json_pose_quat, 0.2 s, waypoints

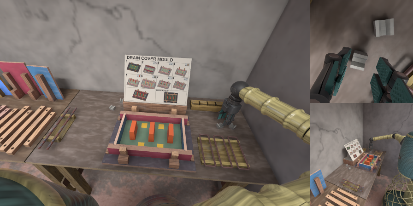R 543 -792 833, 0 0 -100, -100 -5 0, 45. Base. Camera 66 -222 1492, 72 -19 -67, -23 -97 3
{"arm": {"position": [0.543, -0.792, 0.833], "rotation": [0.000, -0.724, 0.690, 0.002], "gripper": 0.045}, "base": [0.000, 0.000, 0.000]}

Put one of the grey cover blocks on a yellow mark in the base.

{"arm": {"position": [0.543, -0.790, 0.831], "rotation": [0.000, -0.725, 0.689, 0.000]}}
